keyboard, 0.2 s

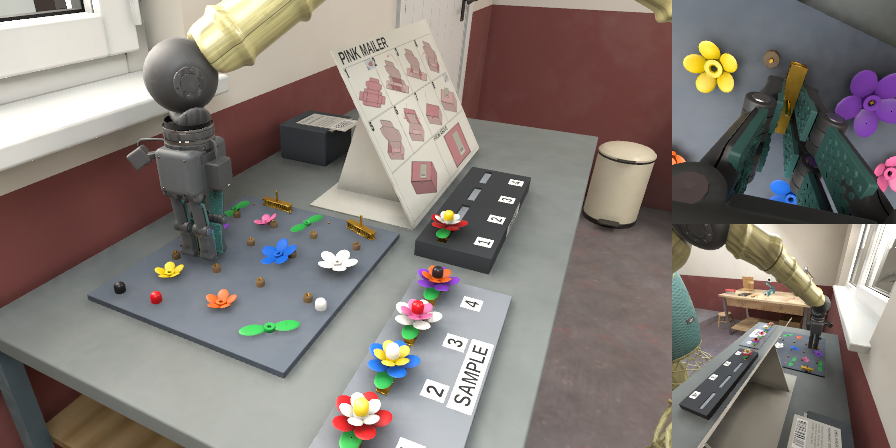R -184 372 631, 0 100 -1, 37 0 93, 12. Base. Camera 404, 0 48 88, 100 -1 0

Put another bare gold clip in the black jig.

> r4 x3
